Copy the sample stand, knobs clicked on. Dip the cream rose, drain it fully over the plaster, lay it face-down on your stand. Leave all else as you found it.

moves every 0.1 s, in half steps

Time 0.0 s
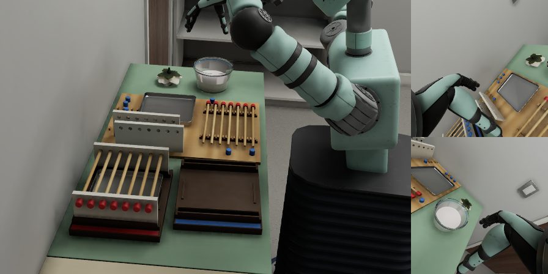C533 R545674689500600500401500517080t513490603i518589604m503590605e641620695 L510642603500600500599500483081t513510603i518411604m503410605e532610525

R502496498 L502498498
B497502497
B488509489
B477517479
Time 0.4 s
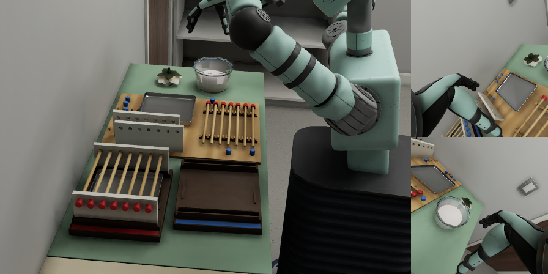C533 R549675689501600499402501519080t513490603i518589604m503590605e644620693 L512643604501600499598499481081t513510603i518411604m503410605e534610524

B467525470
B460531463
B455535459
L499498496 B454535458
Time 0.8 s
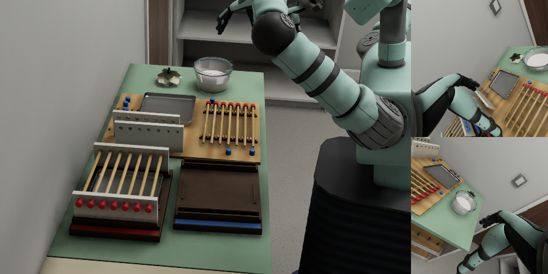C533 R580673677500600500405500530080t513490603i518589604m503590605e672620674 L534641597500600500595500470081t513510603i518411604m503410605e543609517

B457534460
B462530464
B469523471
B479515481
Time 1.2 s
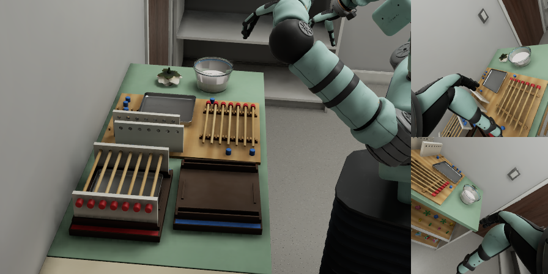C533 R603673667500600500408500540080t513490603i518589604m503590605e696621653 L549642591500600500592500460081t513510603i518411604m503410605e551610511

B491507491
hold
hold
hold
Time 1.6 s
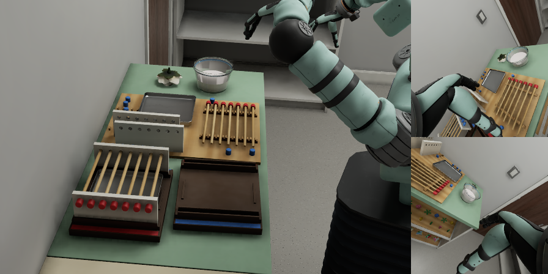C533 R604674667500600499409501541080t513490603i518589604m503590605e699621649 L549642593500600499591499459081t513510603i518411604m503410605e552610510

hold
hold
L506494491
hold
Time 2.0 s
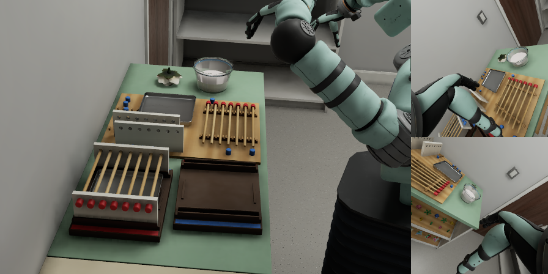C533 R605673666500600500409500541080t513490603i518589604m503590605e699620649 L550641591500600500591500459081t513510603i518411604m503410605e552609510

hold
hold
R482498499t500501501i500499501m500498500
R459498497t500507501i500493501m500493500
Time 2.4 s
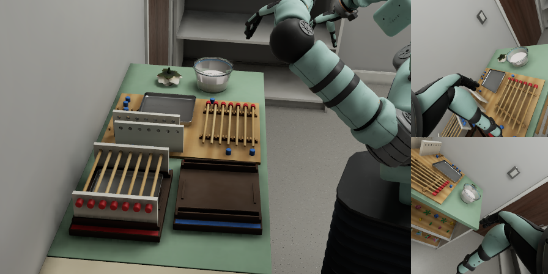C533 R602674667500600500409500541080t513491604i518588605m503589605e698621651 L550642592500600500591500459081t513510603i518411604m503410605e552610510

R434500496500498502500t500511501i500488501m500488500
R418506495501498504500t500514501i500490500m500488500
R410514486501496506500t500513500i500494499m500488500
R408518476503496508500t500512500i500493499m500488500
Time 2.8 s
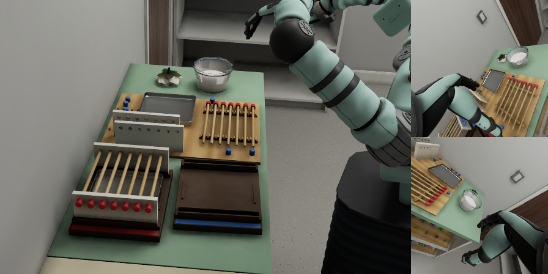C533 R583677665498600500408498539057t513505605i518576606m503574605e682632666 L549642592500600500591500459081t513510603i518411604m503410605e552610510

R411520467504496509500t500512500i500490500m500488500
R411520459504494509500t500513500i500489500m500488500e401572536
R413522457504492509500t500511500i500489500m500488500e402564522 Le499502504
R413524457504494509500t500510500i500488500m500488500
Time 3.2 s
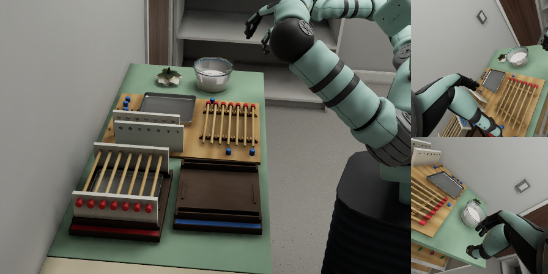C533 R563682657492600501406492534030t513519605i518563606m503560605e660649674 L550642592500600500591500459081t513510603i518411604m503410605e552609510

R415524456502494510500t500508500i500488500m500495500
R415524456502492512500t500503500i500494500m500495500
R415524458504490511500t500501500m500499500
R415524456504490513500t501510497i500492498m500494499
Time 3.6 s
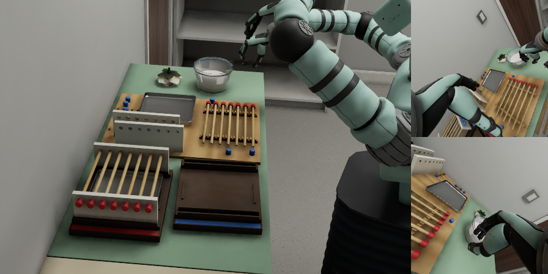C533 R543689649485599502405485529018t513524605i518555606m503554605e641661673 L550642592500600500591500459081t513510603i518411604m503410605e552609510

R415524454504490513500t500502500i500498500m500499500
R417522454504490513500t501509498i500493498m500497499
R417522454505490515500t500497501i500502500m500501500
R417522454505490517500i500502500
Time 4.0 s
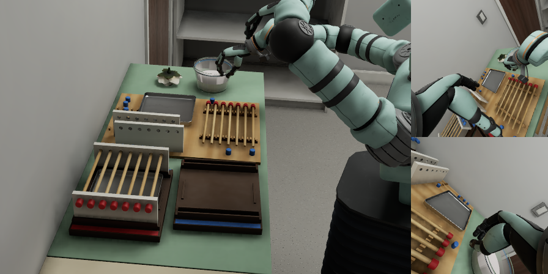C533 R524694639475597503406475521009t513529604i518550604m503552605e625670667 L550642592500600500591500459081t513510603i518411604m503410605e552609510

R417524454505488517500t499496501
R418526454505488515500
R432530451505488517500
R448534448506486519500
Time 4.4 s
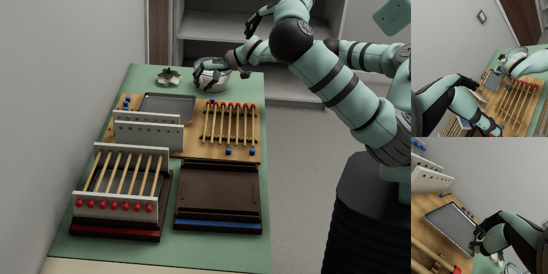C533 R507701629464593503408463512013t513526604i518552605m503553605e612678657 L549642592500600500591500459081t513510603i518411604m503410605e552609510

R468532457505488515500
R484522468504492511500
R495510483
hold
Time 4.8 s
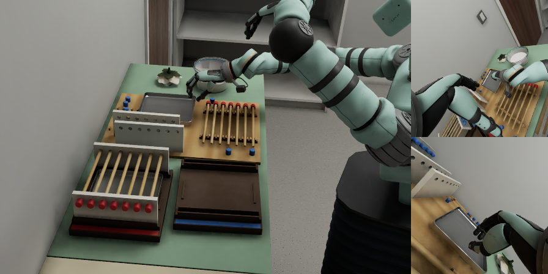C533 R503706624457590503410457507013t513526604i518552605m503553605e610684653 L550642592500600500591500459081t513510603i518411604m503410605e552609510

hold
R502496498
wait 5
R504494497
hold
hold
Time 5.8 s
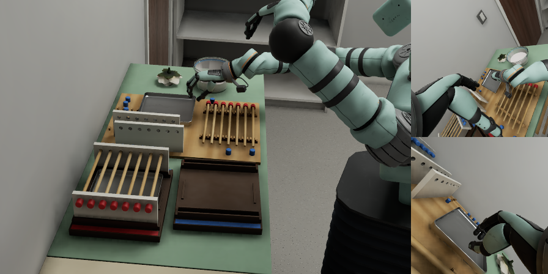C533 R503706624457590503410457507013t513526604i518552605m503553605e610684653 L550642592500600500591500459081t513510603i518411604m503410605e552609510

R502510498
R502526498
R502534498500498502500
R502536498
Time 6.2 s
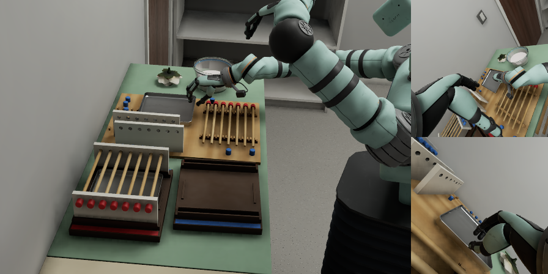C533 R503711623457590503410457506013t513526604i518552605m503553605e610687652 L550642592500600500591500459081t513510603i518411604m503410605e552609510

R502530498500500500500
R502520498e497504496
R502508498
hold
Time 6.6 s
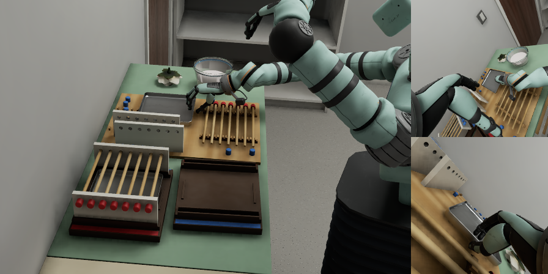C533 R503716623457590503410457506013t513526604i518552605m503553605e611689651 L550642592500600500591500459081t513510603i518411604m503410605e552609510

hold
Rt500505500i500496500m500495500
hold
Rt500505500
Rt500505500i500496500m500495500
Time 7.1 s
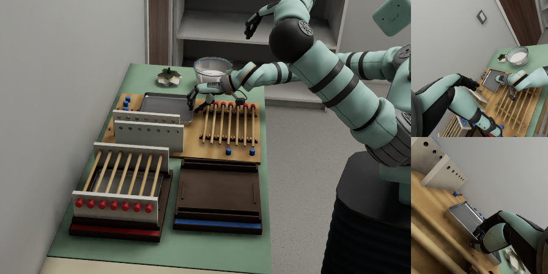C533 R503716623457590503410457506005t513531605i518549605m503548605e611689651 L550642592500600500591500459081t513510603i518411604m503410605e552609510

Rt500505500i500496500m500495500
Rt500505500i500496500m500495500
Rt500500499i500496500m500501499
Rt502519491i499489495m500493496
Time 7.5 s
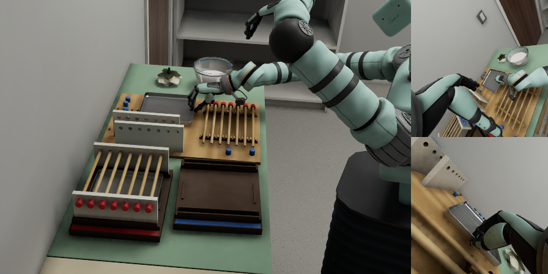C533 R503716623457590503410457506001t513532605i518546606m503546606e611689651 L550642592500600500591500459081t513510603i518411604m503410605e552609510

Rt505536478i498478487m501487492
Rt508545465i498471479m501482489
Rt508542467
Rm502482489
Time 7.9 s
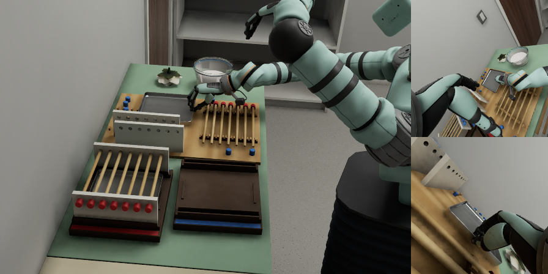C533 R503716623457590503410457506000t513537603i518546605m504546605e611689651 L549642592500600500591500459081t513510603i518411604m503410605e552609510

Rt508540468i498470479
Rt508539469
hold
R504486497 L496492501
R503464495 L487482504
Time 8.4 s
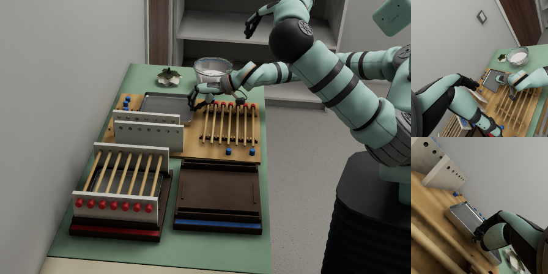C533 R503716623457590503410457506000t513537603i518546605m504546605e611688652 L549641592500600500591500459081t513510603i518411604m503410605e552609510

R506446487 L475472509
R511434474 L464466513
R517428456 L457466518
R522428443 L453472519
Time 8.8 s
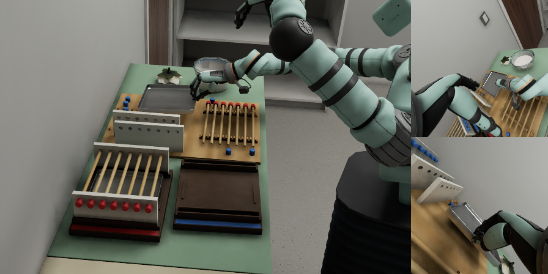C533 R505703618457590503410457506000t513537603i518546605m504546605e609684652 L541635596501600499591499459081t513510603i518411604m503410605e553610514

R525432437 L458480516
R526436430 L472484511
R529444426500498500500e472478483 L485488507
R530450421 L494494501
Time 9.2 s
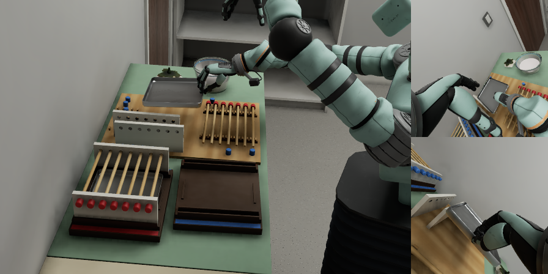C533 R511689603457590503410457506000t513537603i518546605m504546605e604679649 L533632599501600500591499459081t513510603i518411604m503410605e553612518

R532460419
R533468415
R533476413t507539470m501481488
R533480413
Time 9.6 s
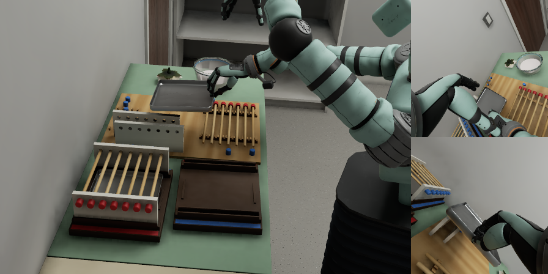C533 R518683585457590503410457506000t513537603i518546605m504546605e597678641 L533632599500600500591500459081t513510603i518411604m503410605e553612518

R535486412500498502500
R535490410
R535496410e473500442
R537500412
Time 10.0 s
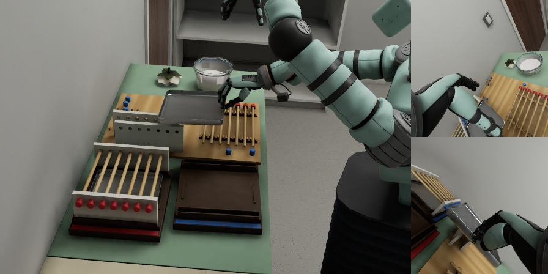C533 R525681565457590502410457505000t513537603i518546605m503546605e590678628 L533632599500600500591500459081t513510603i518411604m503410605e553612518

R537504412500498500500
R535512414
R534520417
R532526419e493514436
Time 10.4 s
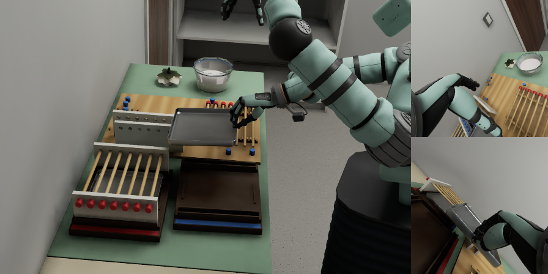C533 R532685546457590502410457504000t513537603i518546605m503546605e586682612 L533632599500600500591500459081t513510603i518411604m503410605e553612518

R533536423e498514442
R532546427t506538471i498469478e501516447
R528552432e495494458
R527554436e488466466
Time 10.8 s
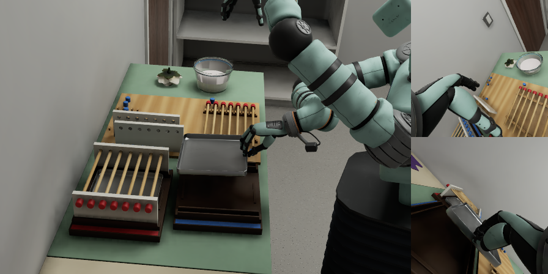C533 R538695529457590502410457504000t513537603i518546605m503546605e585683600 L533632599500600500591500459081t513510603i518411604m503410605e553612518

R523546449500498500500e489460472
R518534464e492466477
R513518479e496478487
R507504493e497490496
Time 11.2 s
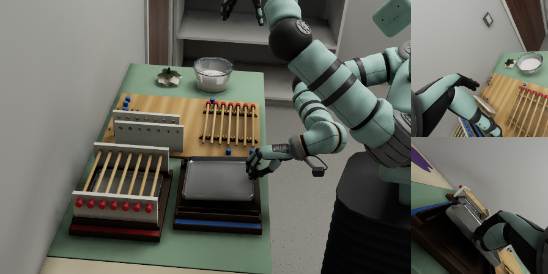C533 R542704520457590502410457503000t513537603i518546605m503546605e584676593 L533632598500600500591500459081t513510603i518411604m503410605e553612518

hold
hold
hold
hold
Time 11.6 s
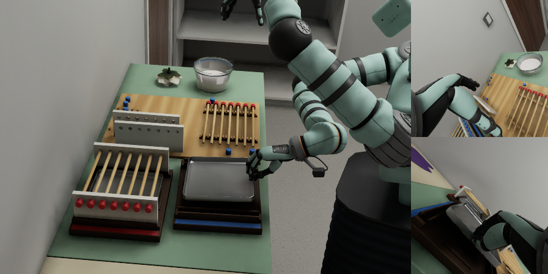C533 R542704520457590502410457503000t513537603i518546605m503546605e583676593 L533632599500600500591500459081t513510603i518411604m503410605e553612518

hold
R502496500
Rt506538472m501480487
hold
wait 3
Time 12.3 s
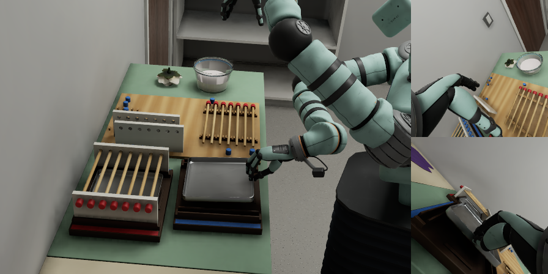C533 R542704520457590502410457503000t513537603i518546605m504546605e583676593 L533632599500600500591500459081t513510603i518411604m503410605e553612518

R504496501 L508494501
hold
hold
hold
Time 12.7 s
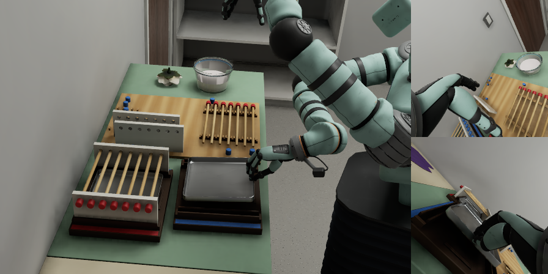C533 R542704520457590502410457503000t513537603i518546605m504546605e583676593 L534631599500600500591500459081t513510603i518411604m503410605e554612518

R507504503501498506500e499494506
R509514504502496510500e497488509
R507520503e495482505
R504524501e494478501
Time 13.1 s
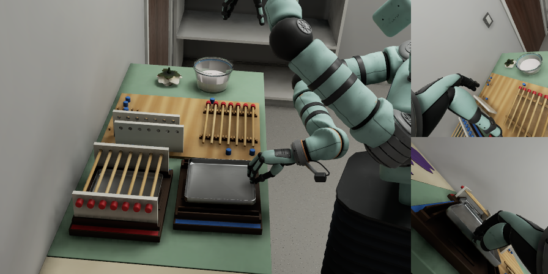C533 R543708521453589502411453501000t513537603i518546605m504546605e583674594 L534632599500600500591500459081t513510603i518411604m503410605e553612518

R502520502e496478499
R500512502e498484498
R500506500500500500500e500492498
R500502500
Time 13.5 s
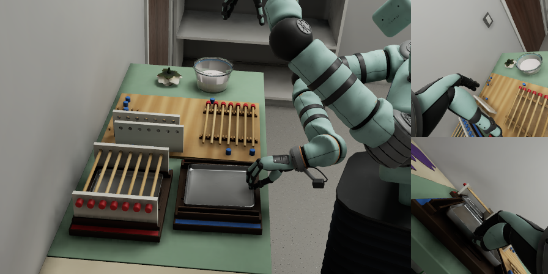C533 R542712521454589502411454501000t513537603i518546605m504546605e582671593 L534631599500600500591500459081t513510603i518411604m503410605e554612518

R502500502501500504500
R504502501499500506500
R504504501499500506500
R504504501t506537473i498469477m501480486
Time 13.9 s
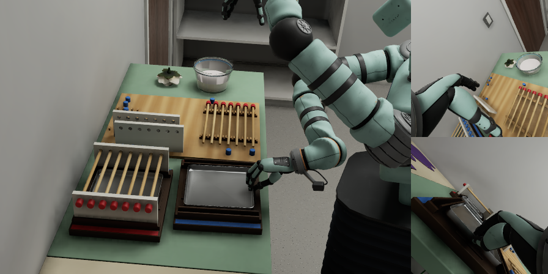C533 R542713521451587502413451501000t513537603i518546605m504546605e583672593 L534632599500600500591500459081t513510603i518411604m503410605e553612518

R504500499501500504500
R504496499500500502500t504530481i498475484m501484490
Rt501511495i499491496m501494497
R502494502t500499500i500501500m501500500
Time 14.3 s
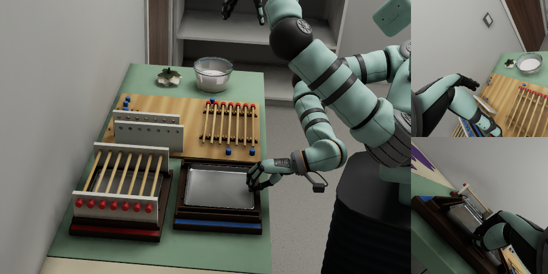C533 R543714521451587502413450501000t513536603i518546605m503546605e583672593 L534631599500600500591500459081t513510603i518411604m503410605e554611518

Ri500501500m501502500
R502494500t500499500i500502500m500502500
Rt500499500i500502500m500502500
Rt500494500i500505500m500505500
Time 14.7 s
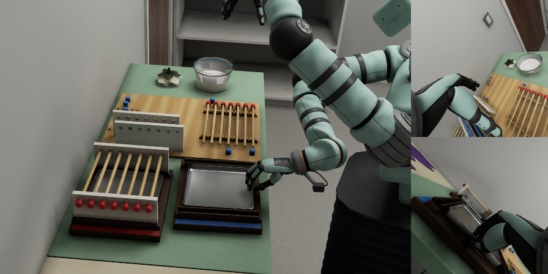C533 R542713521450587502413450501003t513533604i517549605m504549606e583672593 L534631599500600500591500459081t513510603i518411604m503410605e554612518

Rt500492500i500506499
Ri500504500
Rt500496501i500501500
Rt500498501
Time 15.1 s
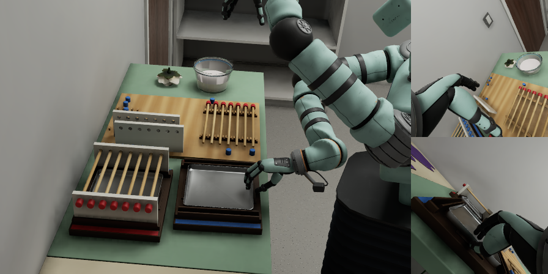C533 R542713521450587502413450501015t513526604i517553605m504553606e583672593 L534632599500600500591500459081t513510603i518411604m503410605e553612518

hold
hold
R502476502
R502456502e492464503
R504454499e491444497
